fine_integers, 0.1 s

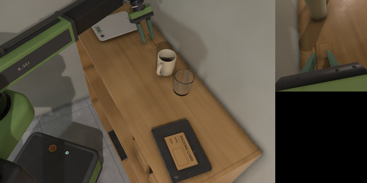R 686 -399 23, -31 -42 -85, -72 69 -8, 38. Camera -230 -634 859, 56 18 -81, 30 -95 1
68640,-39915,2330,10143,-24454,3889,3835

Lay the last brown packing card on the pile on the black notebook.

69117,-39293,2611,10015,-24156,3174,7835
